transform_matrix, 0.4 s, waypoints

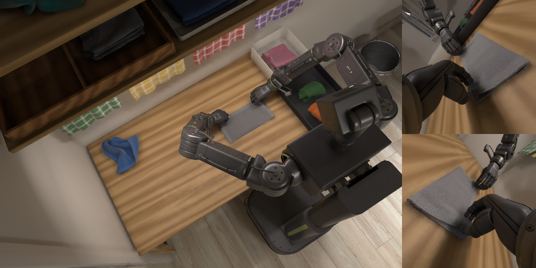R 496 -60 826, 12 13 -98, 8 99 14, 22, tips 12 21 105, 18 56 105, 3 56 105, -11 56 102, -23 57 92. L 502 155 827, 10 -14 -99, -3 99 -14, 23, tips 13 -21 104, 18 -57 105, 3 -57 105, -10 -57 102, -23 -59 92. Base. Camera -59 452 2288, 36 -11 -93, -52 -85 -10
right matrix: -0.990 0.076 0.117 0.496 0.091 0.987 0.129 -0.060 -0.105 0.138 -0.985 0.826; gripper: 0.022; thumb: 0.012 0.021 0.105; index: 0.018 0.056 0.105; middle: 0.003 0.056 0.105; ring: -0.011 0.056 0.102; little: -0.023 0.057 0.092
left matrix: -0.994 -0.028 0.105 0.502 -0.042 0.990 -0.137 0.155 -0.100 -0.140 -0.985 0.827; gripper: 0.023; thumb: 0.013 -0.021 0.104; index: 0.018 -0.057 0.105; middle: 0.003 -0.057 0.105; ring: -0.010 -0.057 0.102; little: -0.023 -0.059 0.092
base: 0.000 0.000 0.000

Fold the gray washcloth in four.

right matrix: -0.990 0.077 0.116 0.496 0.092 0.987 0.129 -0.067 -0.105 0.138 -0.985 0.827; gripper: 0.036; thumb: 0.013 0.014 0.104; index: 0.017 0.065 0.105; middle: 0.003 0.065 0.105; ring: -0.011 0.065 0.102; little: -0.023 0.067 0.092
left matrix: -0.994 -0.029 0.105 0.503 -0.043 0.990 -0.136 0.162 -0.099 -0.140 -0.985 0.828; gripper: 0.039; thumb: 0.013 -0.012 0.104; index: 0.018 -0.066 0.105; middle: 0.003 -0.067 0.105; ring: -0.010 -0.067 0.102; little: -0.023 -0.069 0.092
